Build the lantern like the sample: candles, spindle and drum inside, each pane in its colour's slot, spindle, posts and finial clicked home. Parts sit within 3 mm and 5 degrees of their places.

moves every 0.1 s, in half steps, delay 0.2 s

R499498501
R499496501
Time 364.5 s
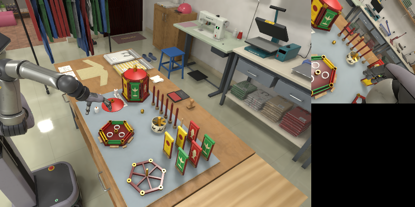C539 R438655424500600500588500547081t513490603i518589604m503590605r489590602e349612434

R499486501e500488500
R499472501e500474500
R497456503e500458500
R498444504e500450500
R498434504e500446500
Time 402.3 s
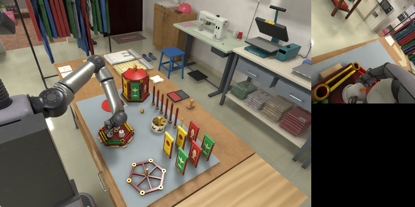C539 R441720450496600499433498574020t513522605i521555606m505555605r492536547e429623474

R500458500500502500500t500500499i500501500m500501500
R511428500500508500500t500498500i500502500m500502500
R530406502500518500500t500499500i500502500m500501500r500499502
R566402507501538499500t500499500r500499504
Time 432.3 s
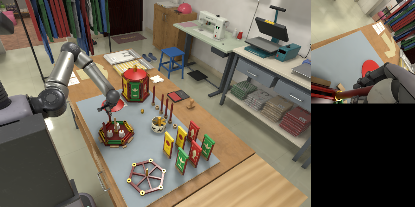C539 R437706475507600497447506585006t510525605i519545605m505541605r491536547e400610477

Rt503510498i500496499m500497499
R499518496t501503499i500499499m500499499
R499512496t500499500i500501500m500501500
R499504496t500498500i500502500m500502500
R499496496t500497500i500504500m500504500
R499478496t500496500i500504500m500505500
R499456496t501492500i499512500m500517500r500499504
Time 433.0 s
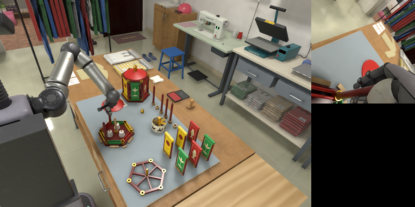C539 R437706475507600497447507585009t510523605i520546605m505542605r491536547e400610477

R499418496t502492499i500510500m500515500r501497505
R497390497t503496499i500508500m500511500r501498506
R496386498t502502500m500503500r500499505
R499396501t501505500
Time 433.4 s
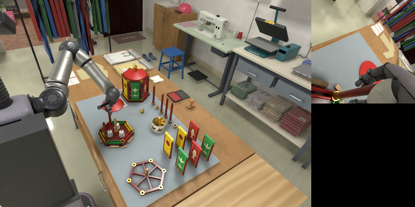C539 R437700475506600497447506585027t511516605i519555605m505556605r491535550e397607476

R511406509500506500500r500500502
R529410522500514500500t500503500r500500501
R561422547500532500500
R591436574501548501500r500500501
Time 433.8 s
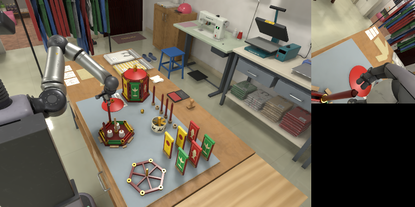C539 R438683475506600498448505585028t513518604i520558605m505559605r491534554e389599471

R616456595501562501500
R631472605501568501500
R635486609501572501500
R636496611503572500500
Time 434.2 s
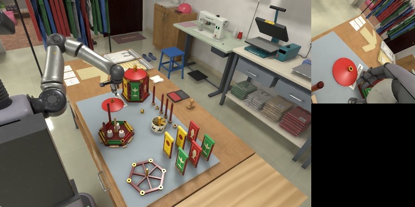C539 R450672485505600496467505594027t513520604i520558605m505559605r491534555e391598470

R636504611503574500500
R636510611503574500500
R636516611503574500500
R635526609504572499500
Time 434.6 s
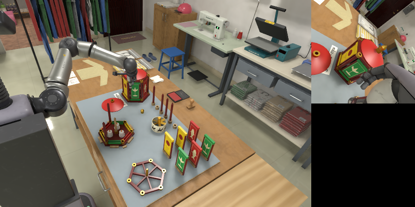C539 R472671502502600494506506600027t513520604i520558605m505559605r491534556e402604474

R628544602504568499500
R614558590504560499500
R583566565503544497500
R551564540503528497500
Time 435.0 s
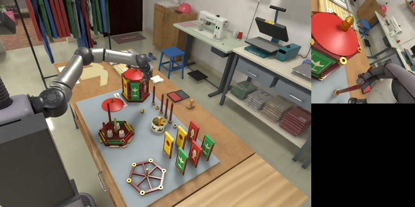C539 R493674520499600494544506590027t513520604i520558605m505559605r491534556e416617477

R523544516
R507524504
hold
hold
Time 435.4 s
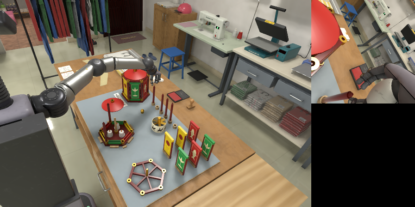C539 R504684529499600495561505579027t513520604i520558605m505559605r491534556e427630475

hold
hold
R500516497
R499536496
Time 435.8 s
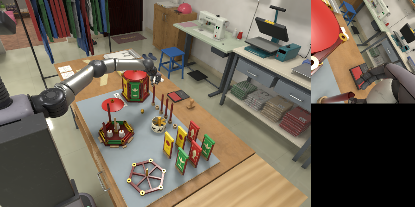C539 R505686529499600496561504579027t513520604i520558605m505559605r491534556e428631475

R499564496
R499580496
R500586497
R499582499t500504500i500496500m500496500
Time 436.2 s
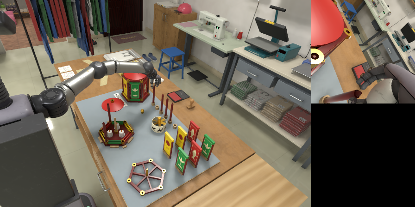C539 R505692529499600496561504579027t513520604i520558605m505559605r491534556e428633475

R497568500t500505500i500495500m500495500
R497550497i500495500m500495500
R497530497t500504500i500495500m500495500
Rt500504500i500495500m500495500
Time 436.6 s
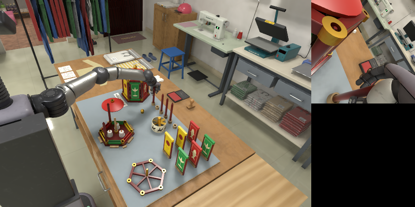C539 R505705529499600496561504579020t513523604i520555605m505555605r491534556e431640474

Rt500499500i500495500m500495500
R499502499501500501500i500494500m500495500
Ri500494500m500495500
Ri500494500m500495500
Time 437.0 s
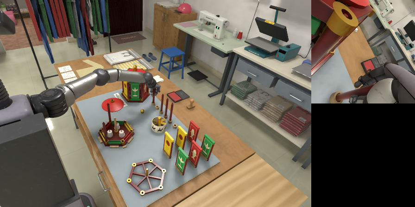C539 R504707529499600496561504579013t513524605i520549606m505549605r491534556e431642474

Ri500495500m500495500
Rt500505499i499498499m500499499
Rt500509498i499497498m500498498r500500498
Rt501512497i499497497m500497497
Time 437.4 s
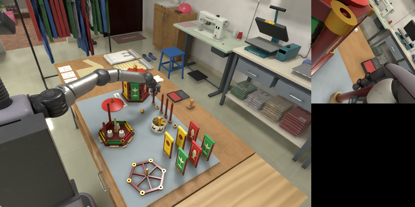C539 R505708529498600496561504579009t513522605i520544606m505545606r491534556e432642473

R499492499i499498498r500500497
R499480499t501513497i499496498m500495498
R499460499t501511498r500500498
R496440496t500509498i500497499m499496499r500500498
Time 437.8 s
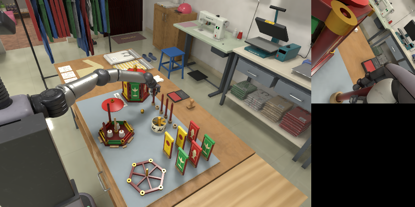C539 R505707529498600496561504579007t513524604i520543605m505545605r491534553e432642473

R489422488r500500498
R477412475r500500498
R455412446r500500498
R432418418t500509498i499497499m500495498r500501498
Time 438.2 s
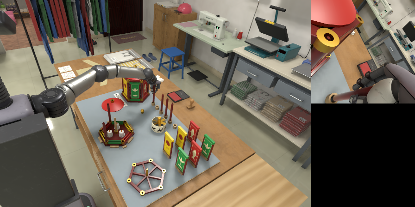C539 R504699528498600496561504579007t513525605i520543605m505545605r491534551e430637475

R410430392t500510497i499496499
R397446378t501511497m500494497r500501498
R391462369
R390474367
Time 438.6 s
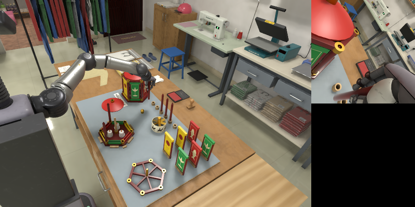C539 R494686516499600497561503579006t513525605i520543605m505545606r491535549e415623479

R389486366t500511497r500501499
R387496367497500500500
R393516373
R399532383
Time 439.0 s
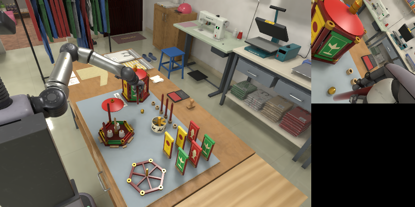C539 R477682495499600497562503579006t513525605i521542605m505545605r491536547e398611478

R425548411
R451554442
R477542469t500510497i498497499m500495497
R491526487t500508498i499498499m500496498
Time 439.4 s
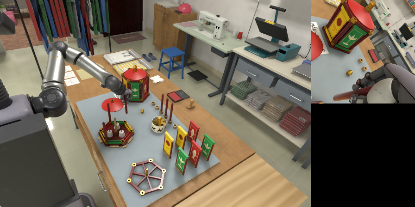C539 R462687478499600497562503579006t513525605i521542605m505545605r491536547e387608476

Rr500500501
hold
hold
hold
